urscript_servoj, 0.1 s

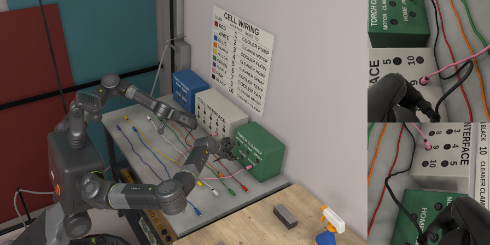R joints 131 51 -114 93 79 -41 -22, 669 -270 124, 60 -37 -71, 52 85 -1, 2, tips 15 34 124, 16 58 126, 7 45 62, -10 43 56, -22 42 51. L joints 125 24 -113 93 59 -48 15, 664 63 77, 59 38 -71, -53 84 1, 3, tips 17 -33 125, 16 -57 126, 6 -45 62, -10 -43 55, -22 -42 50. Torso joints 173. Base. Camera -131 -1243 1215, 40 70 -59, 87 -49 0
servoj([2.2874, 0.8842, -1.9866, 1.6279, 1.3777, -0.7109, -0.3805]) # right
rq_move(248) # right
set_thumb([0.015, 0.034, 0.124]) # right
set_index([0.016, 0.058, 0.126]) # right
set_middle([0.007, 0.045, 0.062]) # right
set_ring([-0.010, 0.043, 0.056]) # right
set_little([-0.022, 0.042, 0.051]) # right
servoj([2.1891, 0.4107, -1.9751, 1.6149, 1.0262, -0.8389, 0.2703]) # left
rq_move(246) # left
set_thumb([0.017, -0.033, 0.125]) # left
set_index([0.016, -0.057, 0.126]) # left
set_middle([0.006, -0.045, 0.062]) # left
set_ring([-0.010, -0.043, 0.055]) # left
set_little([-0.022, -0.042, 0.050]) # left
set_torso([0.173])
set_base([0.000, 0.000, 0.0000])

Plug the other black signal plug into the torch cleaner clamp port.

servoj([2.2285, 0.9071, -1.9207, 1.5460, 1.6460, -0.6673, -0.7709]) # right
rq_move(255) # right
set_thumb([0.018, 0.049, 0.119]) # right
set_index([0.019, 0.042, 0.120]) # right
set_ring([-0.011, 0.043, 0.056]) # right
servoj([2.1586, 0.3212, -1.9528, 1.5251, 1.0975, -0.7155, 0.1292]) # left
rq_move(255) # left
set_thumb([0.018, -0.051, 0.118]) # left
set_index([0.019, -0.037, 0.118]) # left
set_middle([0.006, -0.045, 0.063]) # left
set_ring([-0.010, -0.042, 0.056]) # left
set_little([-0.022, -0.042, 0.051]) # left
set_torso([0.172])
set_base([0.000, 0.000, 0.0001])
